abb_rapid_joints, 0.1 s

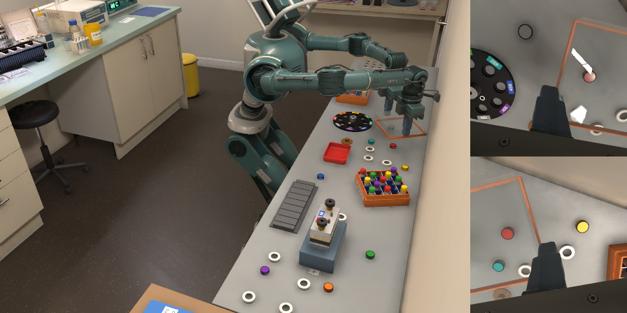R joints 111 34 -114 75 108 -83 12, 560 -233 115, 2 -3 -100, 41 -91 3, 0. L joints 93 -7 -83 58 89 -98 90, 494 -89 112, -1 2 -100, 42 -91 -2, 0. Torso joints 338. Base. Camera 415 -1673 915, -28 79 -55, 95 30 -5
T_ROB_R: MoveAbsJ [110.8,34.1,-114.0,74.7,107.9,-83.3,11.8], vmax, fine, tool0;
T_ROB_R: g_MoveTo 0.0;
T_ROB_L: MoveAbsJ [93.3,-7.3,-83.3,58.3,89.4,-98.2,90.3], vmax, fine, tool0;
T_ROB_L: g_MoveTo 0.0;
Set_torso [338.4];
Set_base [0.0,0.0,0.0];

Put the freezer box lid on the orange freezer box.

T_ROB_R: MoveAbsJ [110.7,33.7,-113.6,75.2,108.9,-83.4,12.1], vmax, fine, tool0;
T_ROB_L: MoveAbsJ [93.5,-7.8,-83.1,57.9,89.2,-97.3,90.1], vmax, fine, tool0;
Set_base [-1.0,-32.2,-0.9];
